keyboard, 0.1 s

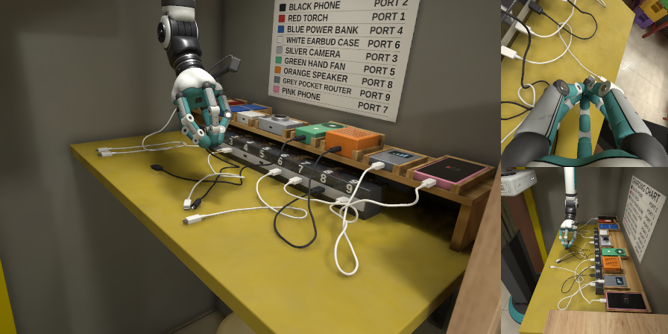R -67 183 659, 35 76 -54, -93 20 -32, 8, tips 0 -12 147, 9 -3 145, 7 10 146, -6 10 146, -11 -5 146. Base. Camera 300, 2 34 94, 100 -5 0

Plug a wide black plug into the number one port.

> a1 r2 w8 q4 x8
